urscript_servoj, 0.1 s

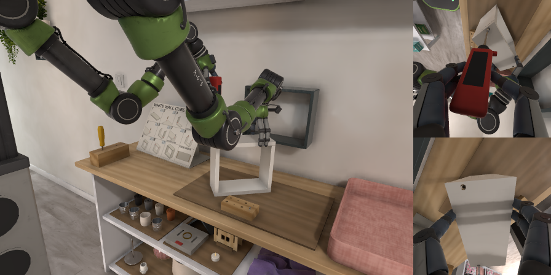R joints 1 35 77 27 -82 138, 711 -182 1006, 0 -1 -100, -71 -70 1, 93, tips 0 -54 145, 12 56 146, -12 56 146. L joints -18 37 103 9 -99 -145, 615 -40 1184, -10 -47 -88, 99 0 -11, 35, tips 0 20 141, 12 -33 148, -12 -32 148. Torso joints 685. Base. Camera -209 -552 1314, 79 53 -30, 56 -83 1
servoj([0.0151, 0.6054, 1.3467, 0.4741, -1.4358, 2.4097]) # right
rq_move(67) # right
set_thumb([0.000, -0.054, 0.145]) # right
set_index([0.012, 0.056, 0.146]) # right
set_middle([-0.012, 0.056, 0.146]) # right
servoj([-0.3149, 0.6510, 1.7978, 0.1638, -1.7287, -2.5345]) # left
rq_move(185) # left
set_thumb([0.000, 0.020, 0.141]) # left
set_index([0.012, -0.033, 0.148]) # left
set_middle([-0.012, -0.032, 0.148]) # left
set_torso([0.685])
set_base([0.000, 0.000, 0.0000])

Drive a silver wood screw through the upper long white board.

servoj([0.0155, 0.6031, 1.3502, 0.4758, -1.4362, 2.4092]) # right
rq_move(97) # right
set_thumb([0.000, -0.012, 0.138]) # right
set_index([0.012, 0.020, 0.143]) # right
set_middle([-0.012, 0.020, 0.143]) # right
servoj([-0.3150, 0.6447, 1.7994, 0.1635, -1.7237, -2.5354]) # left
rq_move(215) # left
set_thumb([0.000, -0.012, 0.125]) # left
set_index([0.012, 0.002, 0.135]) # left
set_middle([-0.012, 0.001, 0.137]) # left
set_base([0.000, 0.000, 0.0001])
